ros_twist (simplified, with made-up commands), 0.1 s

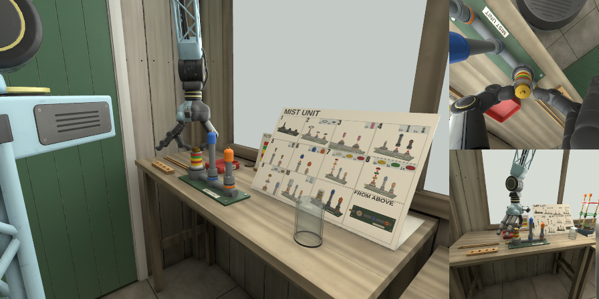R 565 -117 118, 0 0 -100, -15 99 0, 32, tips 0 -29 158, 30 125 157, 0 26 160, -30 124 157. Camera -216 -461 312, 93 28 -23, 28 -96 -1

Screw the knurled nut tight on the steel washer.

twist: {linear: {x: 0.000, y: 0.000, z: 0.000}, angular: {x: 0.00, y: 0.00, z: -0.06}}
gripper: {position: 0.028}
thumb: {thumb_x: 0.000, thumb_y: -0.041, thumb_z: 0.001}
index: {index_x: 0.000, index_y: 0.000, index_z: 0.000}
middle: {middle_x: 0.000, middle_y: -0.022, middle_z: 0.000}
ring: {ring_x: 0.000, ring_y: 0.000, ring_z: 0.000}
